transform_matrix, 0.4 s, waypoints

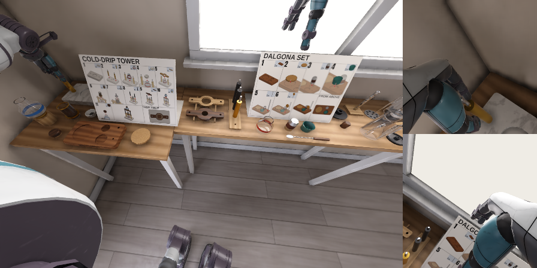R 781 -78 382, -1 1 -100, 94 34 0, 119, tips 21 -14 152, 30 130 154, 6 130 155. L 558 965 129, 0 0 -100, -15 -99 0, 22, tips 22 -28 153, 22 -87 154, 9 -54 90. Base. Camera 219 25 556, 52 19 -83, 35 -94 0
right matrix: -0.339 0.941 -0.007 0.781 0.941 0.339 0.010 -0.078 0.011 -0.003 -1.000 0.382; gripper: 0.119; thumb: 0.021 -0.014 0.152; index: 0.030 0.130 0.154; middle: 0.006 0.130 0.155
left matrix: 0.988 -0.154 0.000 0.558 -0.154 -0.988 0.001 0.965 0.000 -0.001 -1.000 0.129; gripper: 0.022; thumb: 0.022 -0.028 0.153; index: 0.022 -0.087 0.154; middle: 0.009 -0.054 0.090
base: 0.000 0.000 0.000

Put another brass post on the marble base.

right matrix: -0.339 0.941 -0.007 0.781 0.941 0.339 0.010 -0.078 0.012 -0.003 -1.000 0.383
left matrix: 0.980 -0.199 0.003 0.556 -0.199 -0.980 0.001 0.956 0.003 -0.001 -1.000 0.223; gripper: 0.021; thumb: 0.022 -0.028 0.154; index: 0.022 -0.087 0.155; middle: 0.008 -0.054 0.093
